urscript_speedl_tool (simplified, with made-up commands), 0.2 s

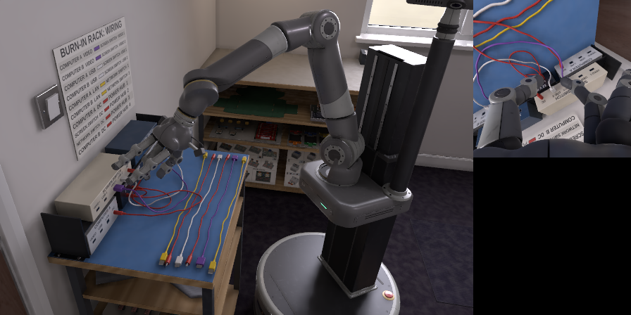R -215 606 892, -47 87 -14, -51 -40 -76, 32, tips 0 -29 175, 30 125 157, 0 26 178, -30 125 157. Base. Camera 756, 1 52 85, 100 -3 0

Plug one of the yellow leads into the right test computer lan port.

speedl(in_tool([0.039, -0.018, -0.053, 0.51, 0.02, -0.62]), a=5)
rq_move(202)
set_thumb([0.000, 0.000, 0.000])
set_index([0.000, 0.000, 0.000])
set_middle([0.000, 0.000, 0.000])
set_ring([0.000, 0.000, 0.000])
set_base([0.000, 0.000, 0.00])
